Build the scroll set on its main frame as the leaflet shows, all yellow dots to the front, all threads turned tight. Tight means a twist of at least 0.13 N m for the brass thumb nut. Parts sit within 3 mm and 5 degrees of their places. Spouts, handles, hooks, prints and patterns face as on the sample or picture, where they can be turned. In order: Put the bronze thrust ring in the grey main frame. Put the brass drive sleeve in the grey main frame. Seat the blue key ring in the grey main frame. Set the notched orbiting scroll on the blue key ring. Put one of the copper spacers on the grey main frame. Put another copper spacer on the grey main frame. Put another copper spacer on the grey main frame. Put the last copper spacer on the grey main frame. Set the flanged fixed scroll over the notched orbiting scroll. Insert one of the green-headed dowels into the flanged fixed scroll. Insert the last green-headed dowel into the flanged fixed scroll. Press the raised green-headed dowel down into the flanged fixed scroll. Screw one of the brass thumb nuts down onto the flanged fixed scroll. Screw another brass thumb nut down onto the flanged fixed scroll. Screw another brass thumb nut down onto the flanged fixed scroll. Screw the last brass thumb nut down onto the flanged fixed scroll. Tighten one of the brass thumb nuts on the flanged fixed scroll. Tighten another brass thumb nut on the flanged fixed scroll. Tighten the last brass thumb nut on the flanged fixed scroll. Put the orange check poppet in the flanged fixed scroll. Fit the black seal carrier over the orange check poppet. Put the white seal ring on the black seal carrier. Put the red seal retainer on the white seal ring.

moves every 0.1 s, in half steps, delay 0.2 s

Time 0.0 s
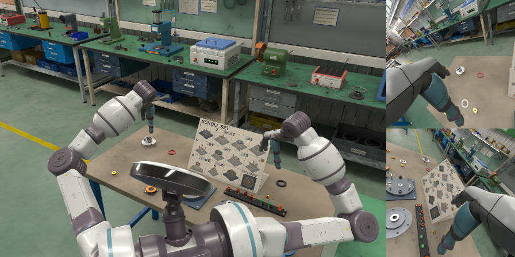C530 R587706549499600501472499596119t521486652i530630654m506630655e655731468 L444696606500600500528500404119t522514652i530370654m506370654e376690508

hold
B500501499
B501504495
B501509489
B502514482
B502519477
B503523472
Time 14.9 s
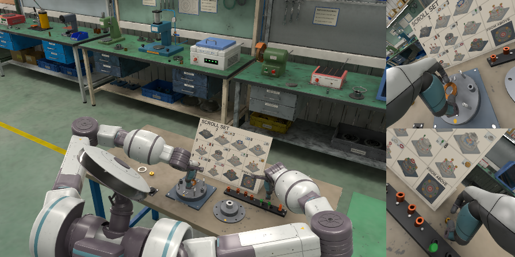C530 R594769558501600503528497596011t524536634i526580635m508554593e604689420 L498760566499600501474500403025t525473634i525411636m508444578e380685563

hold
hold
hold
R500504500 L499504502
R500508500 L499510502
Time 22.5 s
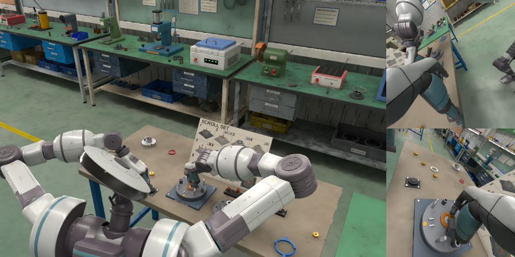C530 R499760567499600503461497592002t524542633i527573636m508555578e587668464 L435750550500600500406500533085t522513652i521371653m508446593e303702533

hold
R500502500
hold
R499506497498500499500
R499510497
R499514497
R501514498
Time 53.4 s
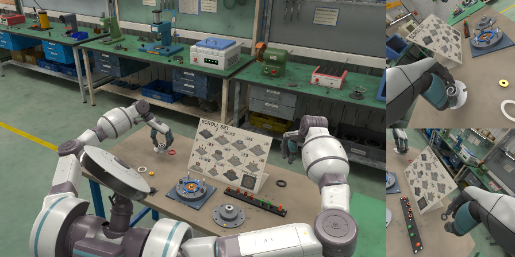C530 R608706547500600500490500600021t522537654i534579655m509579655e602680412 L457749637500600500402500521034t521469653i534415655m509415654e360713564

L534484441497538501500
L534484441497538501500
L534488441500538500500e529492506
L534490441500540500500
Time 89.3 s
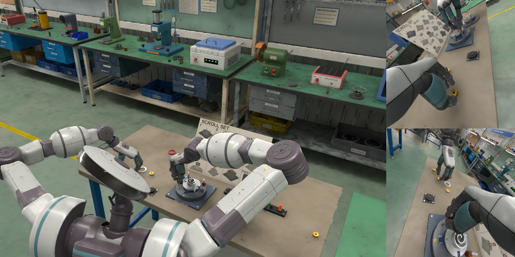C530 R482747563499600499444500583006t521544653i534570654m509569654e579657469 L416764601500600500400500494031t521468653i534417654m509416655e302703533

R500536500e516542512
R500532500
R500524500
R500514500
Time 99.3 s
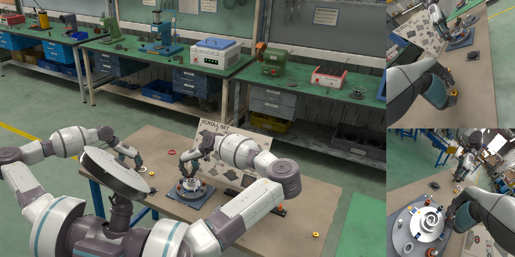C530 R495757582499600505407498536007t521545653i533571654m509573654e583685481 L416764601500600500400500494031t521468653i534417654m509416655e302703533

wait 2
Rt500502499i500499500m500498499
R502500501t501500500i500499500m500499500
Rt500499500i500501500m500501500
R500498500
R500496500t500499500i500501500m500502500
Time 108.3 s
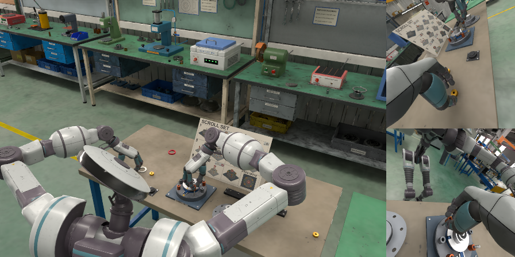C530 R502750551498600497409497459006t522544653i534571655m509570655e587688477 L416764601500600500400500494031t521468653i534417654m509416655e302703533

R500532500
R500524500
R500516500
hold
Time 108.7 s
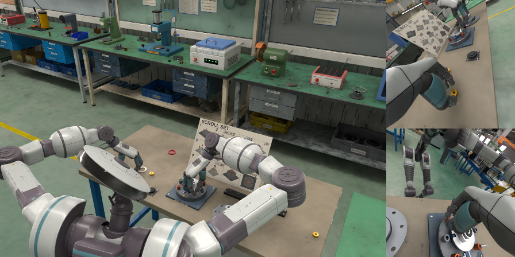C530 R502756551498600497409497459006t522544653i534571655m509570655e587690477 L416764601500600500400500494031t521468653i534417654m509416655e302703533

hold
R500500500t500503499m500499500
Rt500501500i500499500
R499500502t500499500i500501500m500501500
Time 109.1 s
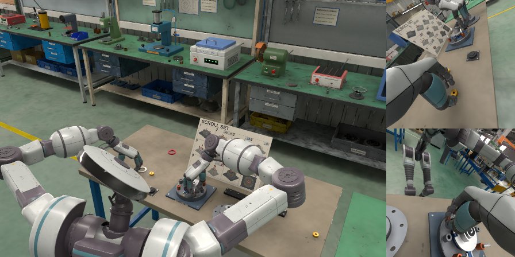C530 R502758551498600497409497459006t522544653i534571655m509570654e587691477 L416764601500600500400500494031t521468653i534417654m509416655e302703533

hold
R500496500t500499500i500501500m500501500
R500490500t500499500i500501500m500502500
R500476500t500497500i500504500m500504500
R500462500t500494500i500507500m500508500
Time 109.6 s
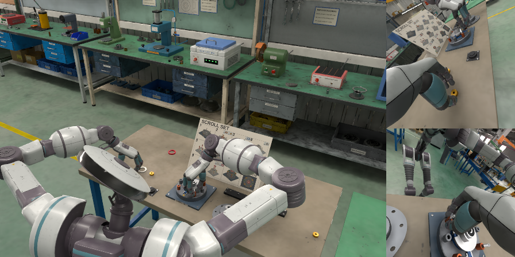C530 R502757551498600497409497459010t521542653i534572655m509571655e587691477 L416764601500600500400500494031t521468653i534417654m509416655e302703533

R505448496500504500500t500491500i500510500m500510500
R514446492500508500500t500489500i500511500m500511500
R534456483501514498500t500490500i500510500m500510500
R553472474499522497500t500494500i500506500e533498435
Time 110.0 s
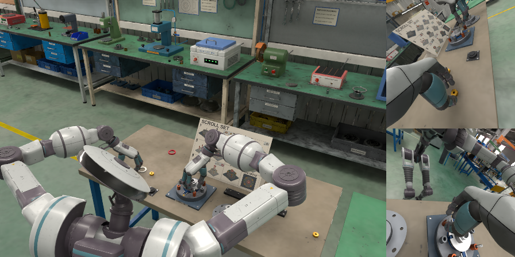C530 R502749551498600498408497460025t521535653i534581655m509580655e587688476 L416764601500600500400500494031t521468653i534417654m509416655e302703533

R572488467501530498500
R581502463501536498500
R588510460501538498500
R586516459501538498500
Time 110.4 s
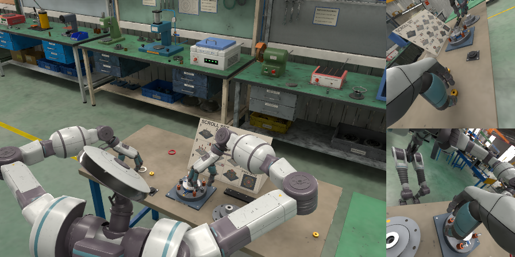C530 R516745545499600499402499480040t521528653i534588655m509588655e595687459 L416764601500600500400500494031t521468653i534417654m509416655e302703533

R585526461503538499500
R584530462503536499500
R575536466501532498500
R561534474501526498500
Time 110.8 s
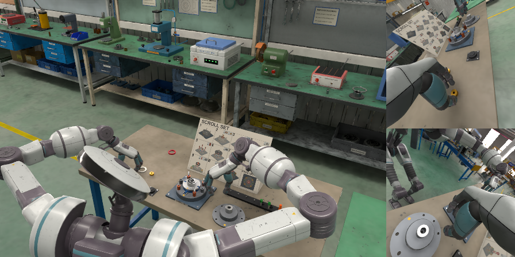C530 R534749537500600500400500506041t521528653i534588655m509588655e603692437 L416764601500600500400500494031t521468653i534417654m509416655e302703533

R537528483501516498500
R518518490500508500500
R507508497
hold
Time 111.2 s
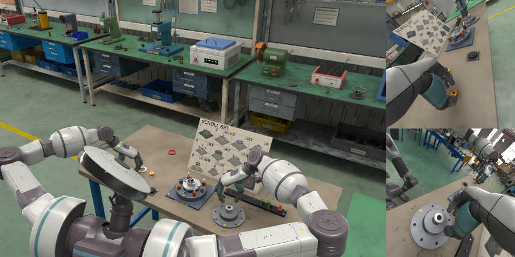C530 R543755533500600501402500519041t521528653i534588655m509588655e604696427 L416764601500600500400500494031t521468653i534417654m509416655e302703533

hold
hold
R499496497500504500500
R498492492500508500500e502508485
R497488482500516500500e504514467
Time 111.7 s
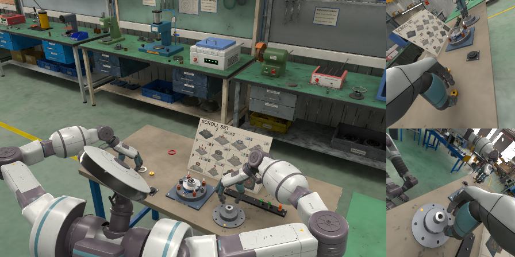C530 R543755533500600501402500520041t521528653i534588655m509588655e605696426 L416764601500600500400500494031t521468653i534417654m509416655e302703533

R495488474500522500500
R494496468501526498500 L500500500
R494506471500524500500
R495512481500516500500
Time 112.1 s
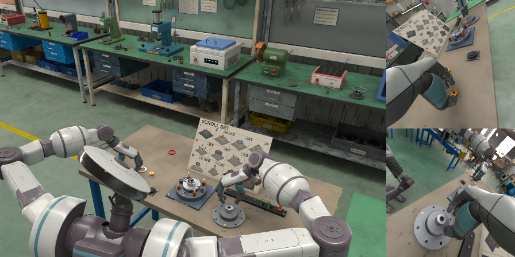C530 R543753529500600500405500532041t521528653i534588655m509588655e605699418 L416764601500600500400500494031t521468653i534417654m509416655e302703533

R498512492502508501500
R499508497
hold
hold
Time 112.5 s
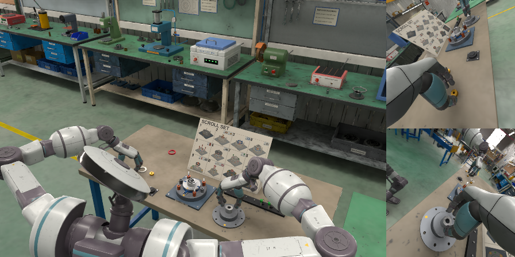C530 R542755526501600501409500541041t521528653i534588655m509588655e606700413 L416764601500600500400500494031t521468653i534417654m509416655e302703533

hold
R500506500
R500512500497500501500
R500520500
R500524500
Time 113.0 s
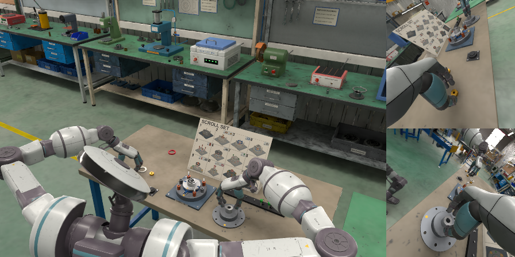C530 R542755526500600501409500541041t521528653i534588655m509588655e606701413 L416764601500600500400500494031t521468653i534417654m509416655e302703533

R500522500
R500514500
R500506500
hold
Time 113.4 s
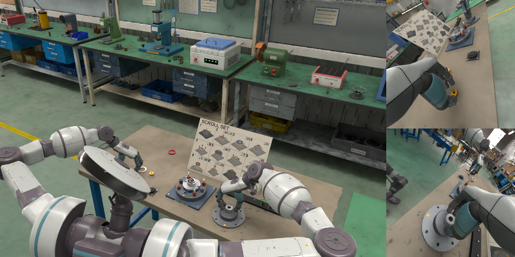C530 R542760526500600500409500541041t521528653i534588655m509588655e606701413 L416764601500600500400500494031t521468653i534417654m509416655e302703533

hold
Rt500503500i500497500m500498500
Rt500506500i500494500m500495500
Ri500494500m500495500
Rt500505500i500494500m500495500
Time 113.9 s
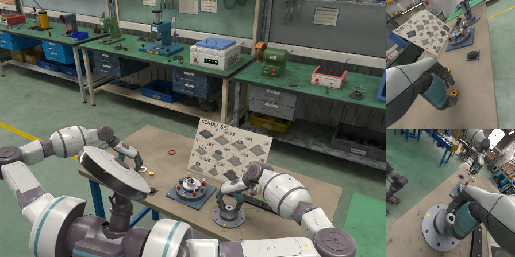C530 R542761526500600500409500541036t521530653i534586655m509586655e606702413 L416764601500600500400500494031t521468653i534417654m509416655e302703533

Rt500504500i500494500m500495500
Rt500504500i500494500m500495500
Rt500500499i500498500m500499500
Rt501512497i499493498m500495498
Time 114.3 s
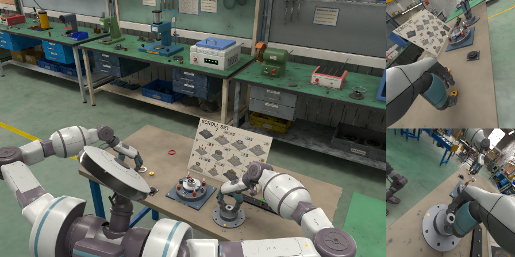C530 R542761526500600500409500541026t521534654i534579656m509581655e606702413 L416764601500600500400500494031t521468653i534417654m509416655e302703533

Rt503526492i498487495m500489495
Rt504535487i497483493m499484493
Ri497483494
R500496500t503534488i497482494
R500488500t503533488m499484493
R500474500
R497456501
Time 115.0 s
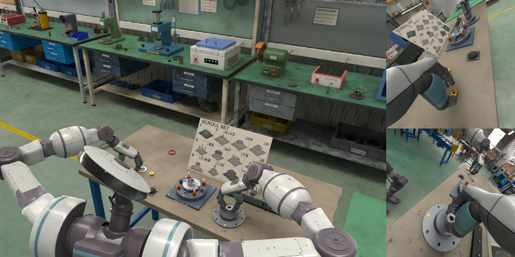C530 R542761525500600500409500541022t521537653i534579655m508580654e606702413 L416764601500600500400500494031t521468653i534417654m509416655e302703533

R493432503
R488412509
R474414524500504500500
R456428541500506500500
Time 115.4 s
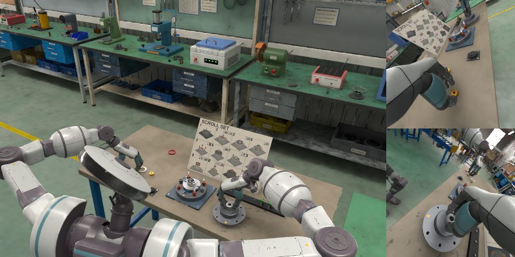C530 R542752526500600500409500541022t521537653i534578655m508580654e605699414 L416764601500600500400500494031t521468653i534417654m509416655e302703533

R439448557500508500500e493464569
R430454568502508501500
R424460571502510501500
R423462572503510499500
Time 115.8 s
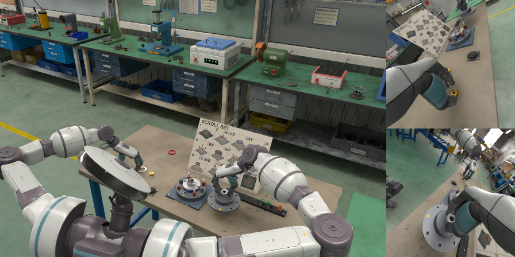C530 R532740535500600500411500545022t521537653i534578655m508580654e604691427 L416764601500600500400500494031t521468653i534417654m509416655e302703533

R422470574503510499500
R422480574502510501500
R422488574502510501500e467470592
R423492572502510501500e465472589
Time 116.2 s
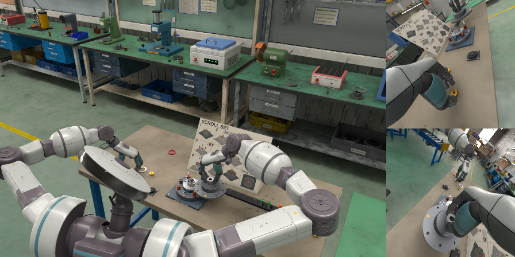C530 R518735548500600500413500550022t521537653i534578655m508580654e600683441 L416764601500600500400500494031t521468653i534417654m509416655e302703533

R433498564502508501500
R446502549503506499500
R468504530503504499500
R484502514
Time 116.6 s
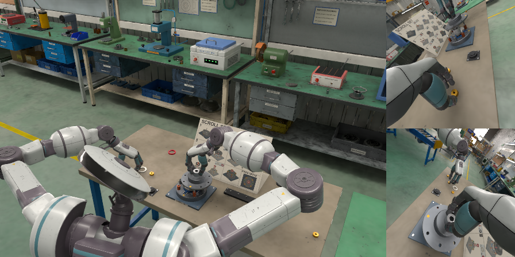C530 R503735562499600499417500555022t521537653i534578655m508580654e592677459 L416764601500600500400500494031t521468653i534417654m509416655e302703533

hold
hold
R501490498
hold
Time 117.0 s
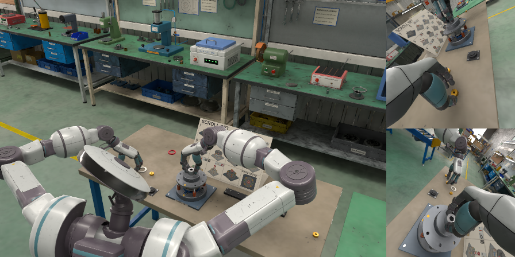C530 R498738566500600500418500557022t521537653i534578655m508580654e590676464 L416764601500600500400500494031t521468653i534417654m509416655e302703533

hold
hold
hold
R499490497
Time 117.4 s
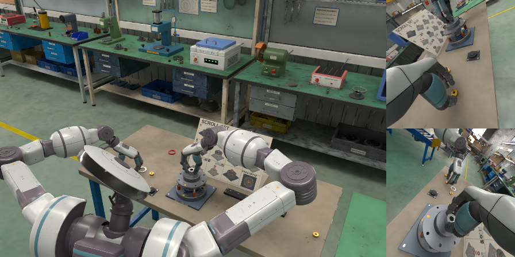C530 R498738567499600500418500557022t521537653i534578655m508580654e590676464 L416764601500600500400500494031t521468653i534417654m509416655e302703533

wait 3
R499490497502504501500
R498492496502506501500
R498496496502508501500
R498498496500508500500
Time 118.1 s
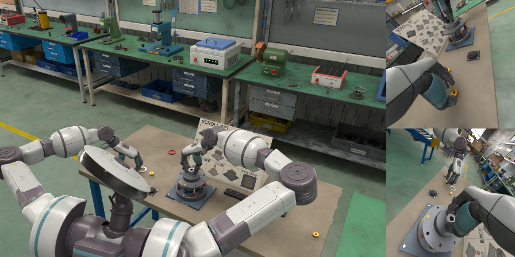C530 R498737566499600501419499559022t521537653i534578655m508580654e590675463 L416764601500600500400500494031t521468653i534417654m509416655e302703533

R499502497500506500500
R499504497500504500500
R499510497
R499512497
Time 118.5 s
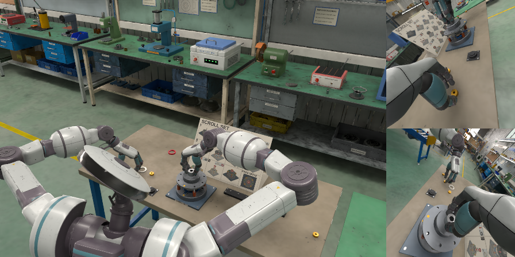C530 R498739566499600500421499562022t521537653i534577655m508580654e590675463 L416764601500600500400500494031t521468653i534417654m509416655e302703533

R498514499
R498512499
R498506499
R499500497
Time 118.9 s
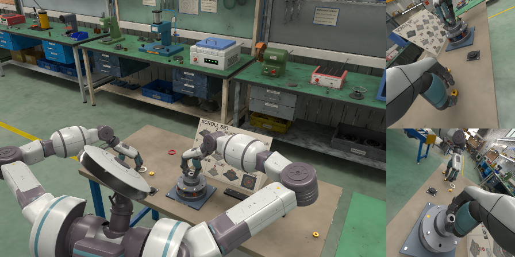C530 R498743566499600500422499562022t521537653i534578655m508580654e590676463 L416764601500600500400500494031t521468653i534417654m509416655e302703533

hold
hold
hold
R498498499t502517495i499491497m500491496
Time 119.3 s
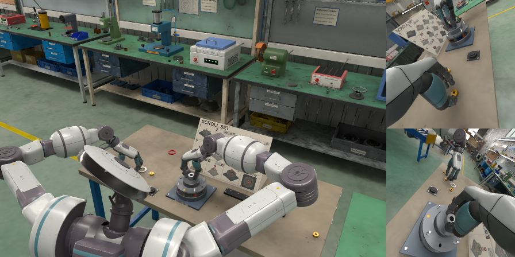C530 R498745566499600500422499562022t521537653i534577655m508580654e590677463 L416764601500600500400500494031t521468653i534417654m509416655e302703533

Rt499500500i500499500m500499500
R499496497t500499500i500501500m500501500
hold
Rt500500499i500501500m500501500
Ri500501500
Rt500496500i500506500m500504500
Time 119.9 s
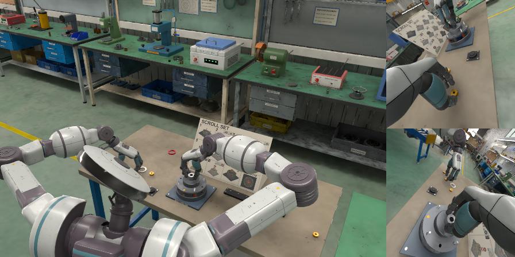C530 R498745566499600501422499562026t521534653i534579655m508582655e590676463 L416764601500600500400500494031t521468653i534417654m509416655e302703533

R500498500t500494500i500508499m500507499
R500490500i500506500m501506500
R500480500t501498501m501502500
R500476500m501498500
R500478500
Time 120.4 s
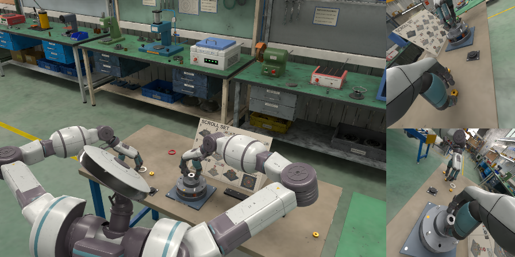C530 R498743566499600501422499562039t521529653i534587655m509589655e590676463 L416764601500600500400500494031t521468653i534417654m509416655e302703533

R500488500
hold
hold
R500500500
